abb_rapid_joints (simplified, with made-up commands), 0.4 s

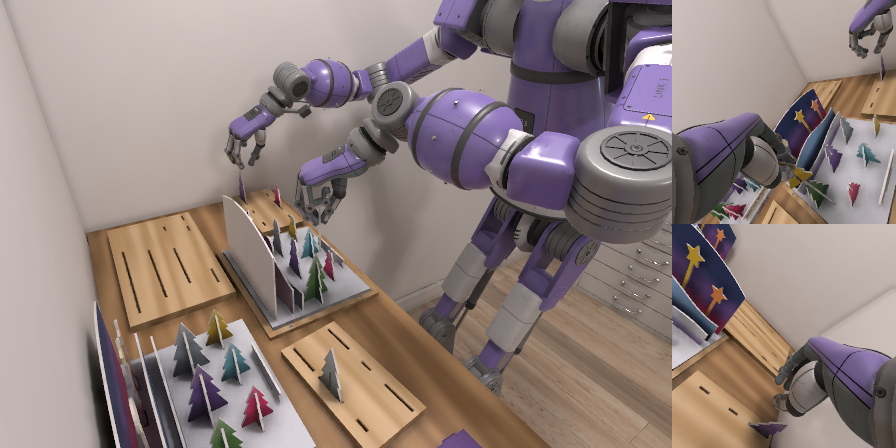R joints 37 51 -21 98 37 -61 9, 534 -357 955, 12 -19 -97, 98 18 9, 13, tips 15 33 124, 24 61 125, 6 61 125, -10 41 66. L joints 79 35 -79 113 35 -70 58, 483 16 992, 8 -3 -100, -92 38 -8, 0, tips 15 -39 124, 23 -53 125, 7 -52 125, -10 -41 57. Torso joints 508. Base. Camera 697 573 1337, -35 -78 -52, -92 39 3
T_ROB_R: MoveAbsJ [37.0,51.2,-20.8,98.5,37.2,-60.9,8.9], v10, fine, tool0;
T_ROB_R: g_MoveTo 12.7;
T_ROB_R: Set_thumb [15.2,33.0,124.2];
T_ROB_R: Set_index [24.0,60.6,125.1];
T_ROB_R: Set_middle [6.4,60.9,125.4];
T_ROB_R: Set_ring [-9.7,40.5,66.1];
T_ROB_L: MoveAbsJ [79.2,34.8,-79.3,112.9,34.6,-69.8,58.2], v10, fine, tool0;
T_ROB_L: g_MoveTo 0.0;
T_ROB_L: Set_thumb [15.1,-38.7,123.8];
T_ROB_L: Set_index [23.2,-52.5,125.2];
T_ROB_L: Set_middle [6.8,-51.6,125.3];
T_ROB_L: Set_ring [-10.0,-41.4,57.2];
Set_torso [507.6];
Set_base [0.0,0.0,0.0];

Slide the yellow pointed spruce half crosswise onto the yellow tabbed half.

T_ROB_R: MoveAbsJ [36.0,53.7,-20.2,90.1,39.3,-53.3,1.9], v200, fine, tool0;
T_ROB_R: g_MoveTo 12.5;
T_ROB_R: Set_thumb [15.3,33.5,124.2];
T_ROB_R: Set_index [24.0,60.7,125.1];
T_ROB_R: Set_middle [6.3,61.2,125.4];
T_ROB_R: Set_ring [-9.8,40.6,65.5];
T_ROB_L: MoveAbsJ [82.9,28.0,-81.6,106.3,43.8,-60.2,43.1], v200, fine, tool0;
T_ROB_L: Set_thumb [16.2,-51.3,119.0];
T_ROB_L: Set_index [21.6,-46.0,122.2];
T_ROB_L: Set_middle [5.7,-45.8,121.7];
T_ROB_L: Set_ring [-10.0,-43.0,55.7];
Set_base [0.2,0.1,0.0];
